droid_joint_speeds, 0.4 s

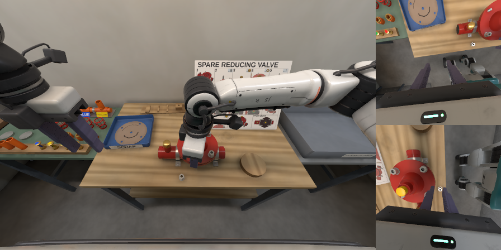R joints 93 19 -93 113 -88 87 17, 349 -24 163, 0 0 -100, -98 22 0, 27. L joints 103 67 -79 128 -71 105 -117, 329 270 278, 0 0 -100, 0 -100 0, 55. Torso joints 395. Base. Head 0 48. Camera 149 0 563, 67 0 -74, 0 -100 0

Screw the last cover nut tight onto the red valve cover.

[-0.07, -0.32, -0.01, -0.17, -0.07, 0.00, -1.96, 0.79, 0.00, 0.00, 0.00, 0.00, 0.00, 0.00, 0.00, 0.57, 0.000, 0.000, 0.000, 0.000, 0.00, 0.00]
